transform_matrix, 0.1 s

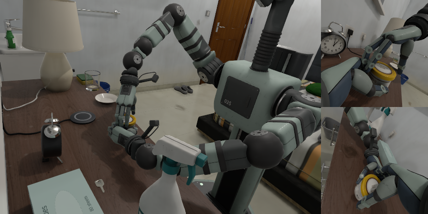R 523 -135 899, -9 4 -100, 70 72 -3, 81, tips 13 -9 104, 18 87 105, 4 88 105, -9 90 102. L 534 -137 865, -58 -77 -27, -78 62 -8, 55, tips 13 -6 104, 16 -74 105, 2 -73 105, -10 -71 102. Camera 837 438 1281, -55 -71 -44, -82 55 14
right matrix: -0.712 0.697 -0.089 0.523 0.696 0.717 0.044 -0.135 0.095 -0.031 -0.995 0.899; gripper: 0.081; thumb: 0.013 -0.009 0.104; index: 0.018 0.087 0.105; middle: 0.004 0.088 0.105; ring: -0.009 0.090 0.102
left matrix: -0.226 -0.784 -0.578 0.534 -0.169 0.616 -0.770 -0.137 0.959 -0.076 -0.271 0.865; gripper: 0.055; thumb: 0.013 -0.006 0.104; index: 0.016 -0.074 0.105; middle: 0.002 -0.073 0.105; ring: -0.010 -0.071 0.102

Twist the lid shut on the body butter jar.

right matrix: -0.863 0.494 -0.109 0.524 0.495 0.869 0.021 -0.136 0.105 -0.035 -0.994 0.906; thumb: 0.013 -0.010 0.103; index: 0.017 0.086 0.105; ring: -0.012 0.096 0.100
left matrix: -0.229 -0.783 -0.578 0.532 -0.169 0.617 -0.768 -0.138 0.959 -0.078 -0.274 0.865; gripper: 0.040; thumb: 0.016 -0.052 0.089; index: 0.017 -0.044 0.100; middle: 0.003 -0.057 0.102; ring: -0.009 -0.066 0.102
